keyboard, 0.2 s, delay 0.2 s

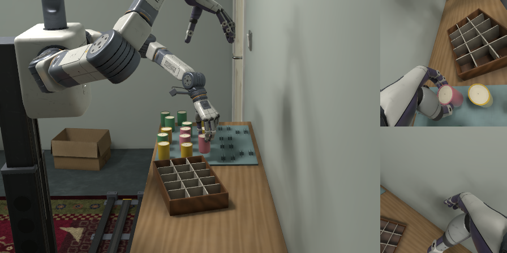R 47 237 1357, 0 100 0, 100 0 6, 96, tips 15 -12 123, 21 106 124, 4 106 125, -13 107 122, -28 104 102. L 41 680 1743, 0 100 0, -48 0 88, 39, tips 15 -19 124, 24 -74 125, 7 -73 125, -10 -40 62, -21 -40 56. Base. Camera 786, -1 34 94, 100 2 0

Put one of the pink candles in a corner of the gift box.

L> a11 r8 s43 x15 ring 0 0 -2 little -1 -1 -2
